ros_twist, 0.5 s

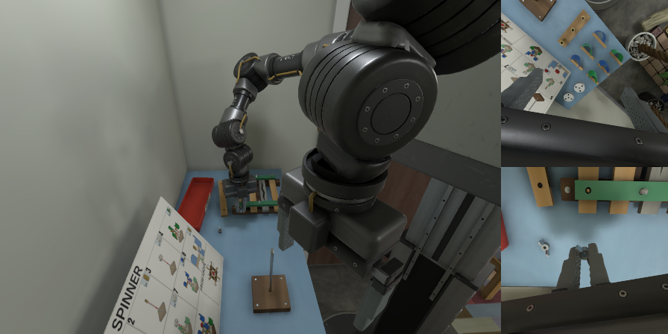R 278 -494 87, 0 0 -100, -96 30 0, 13. L 458 -9 423, 0 0 -100, 0 100 0, 110. Base. Camera 628 102 687, -47 -71 -53, -83 56 -1

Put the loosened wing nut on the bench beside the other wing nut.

right_twist: {linear: {x: 0.050, y: 0.013, z: -0.133}, angular: {x: 0.00, y: -0.01, z: -0.41}}
right_gripper: {position: 0.000}
left_twist: {linear: {x: 0.000, y: 0.000, z: 0.000}, angular: {x: 0.00, y: 0.00, z: 0.00}}
left_gripper: {position: 0.110}
cmd_vel: {linear: {x: 0.000, y: 0.000}, angular: {z: 0.000}}
